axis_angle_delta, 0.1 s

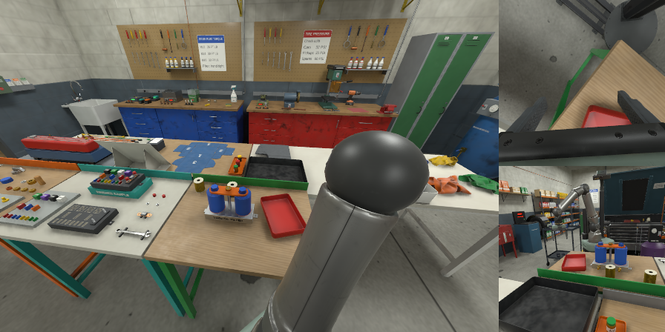R 168 -405 163, 0 0 -100, 0 100 0, 110. Base. Camera 7 103 694, 70 -46 -55, -54 -84 0

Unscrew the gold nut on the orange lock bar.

position: 0.1 -0.1 -0.1; rotation: 0.60 0.57 0.56 0.1
base: 1.7 1.8 -1.5
